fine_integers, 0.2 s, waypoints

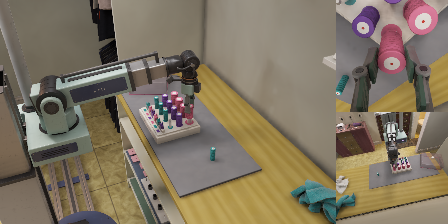R 600 -79 999, 0 0 -100, 71 71 0, 35. Base. Camera 67 -1230 1854, 29 77 -57, 93 -37 -3
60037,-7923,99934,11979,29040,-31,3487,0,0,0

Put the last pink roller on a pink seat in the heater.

60037,-7923,97534,11978,29032,-25,2711,2,56,1
